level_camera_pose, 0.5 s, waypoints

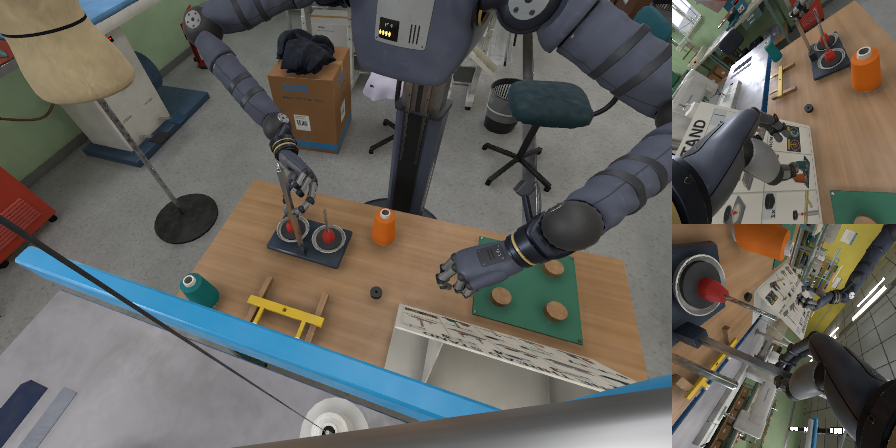R -138 560 461, -31 34 -89, 95 1 -32, 7, tips 15 36 124, 23 58 125, 6 58 125, -10 43 56, -22 42 51. L 216 586 281, 0 100 0, 100 0 3, 41, tips 15 -19 125, 24 -75 126, 6 -75 125, -10 -40 66, -21 -39 60. Base. Camera 758, -5 80 59, 100 6 0
R465640365469534411595501468007t500500500i500500500m500500500r500500500l500500500 L554647320500600500600500503041t500500500i500500500m500500500r500500500l500500500 B500500500

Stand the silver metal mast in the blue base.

R465644365469534411595501468000t501514495i499492497m500494497r500499500 Lt500501500m500499500
